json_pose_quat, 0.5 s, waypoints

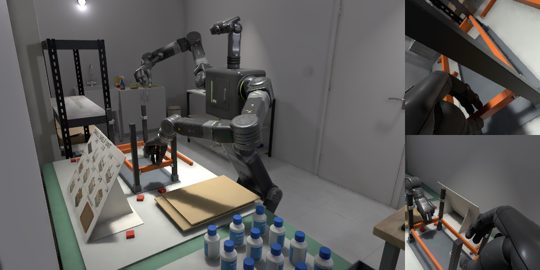R 300 -375 410, 0 54 -84, 82 48 31, 29, tips 15 25 124, 24 68 125, 6 69 125, -10 40 66, -21 39 59. L 428 48 129, 19 -3 -98, -8 100 -4, 10, tips 15 -32 125, 25 -57 126, 6 -58 125, -10 -41 57, -21 -38 53. Base. Camera 821 1093 598, -49 -82 -30, -86 51 0
{"right": {"position": [0.300, -0.375, 0.410], "rotation": [0.130, -0.443, -0.851, -0.252], "gripper": 0.029, "thumb": [0.015, 0.025, 0.124], "index": [0.024, 0.068, 0.125], "middle": [0.006, 0.069, 0.125], "ring": [-0.010, 0.040, 0.066], "little": [-0.021, 0.039, 0.059]}, "left": {"position": [0.428, 0.048, 0.129], "rotation": [0.097, -0.040, 0.994, -0.018], "gripper": 0.010, "thumb": [0.015, -0.032, 0.125], "index": [0.025, -0.057, 0.126], "middle": [0.006, -0.058, 0.125], "ring": [-0.010, -0.041, 0.057], "little": [-0.021, -0.038, 0.053]}, "base": [0.000, 0.000, 0.000]}

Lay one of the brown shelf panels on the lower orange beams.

{"right": {"position": [0.299, -0.374, 0.411], "rotation": [0.129, -0.444, -0.850, -0.251], "thumb": [0.015, 0.026, 0.125], "ring": [-0.010, 0.041, 0.066], "little": [-0.021, 0.038, 0.059]}, "left": {"position": [0.424, 0.048, 0.149], "rotation": [0.099, -0.039, 0.994, -0.014], "gripper": 0.030, "thumb": [0.015, -0.025, 0.124], "index": [0.024, -0.069, 0.126], "middle": [0.006, -0.069, 0.125], "ring": [-0.009, -0.040, 0.063], "little": [-0.021, -0.038, 0.056]}, "base": [0.000, 0.000, -0.001]}
